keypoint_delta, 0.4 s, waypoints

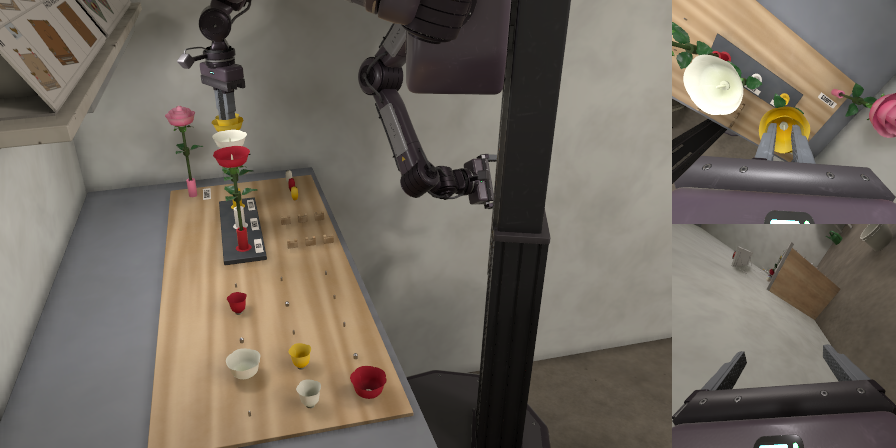R 431 668 1492, 91 18 36, 9 79 -61, 110. L -265 425 1359, 0 100 0, -66 0 75, 21. Base. Camera 1552, -2 46 89, 100 4 0

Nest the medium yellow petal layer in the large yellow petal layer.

R500500500500500499500500500 L500500499497499503503499496 B500500500
